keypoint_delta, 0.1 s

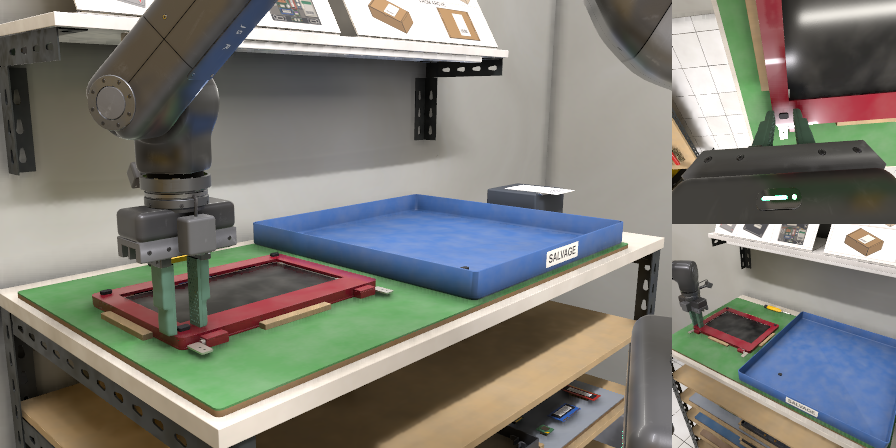R -161 228 642, 0 100 0, 71 0 70, 26. Base. Camera 1064, 0 20 98, 100 0 0

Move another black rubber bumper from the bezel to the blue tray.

R500500500518499518481499482 B500500500
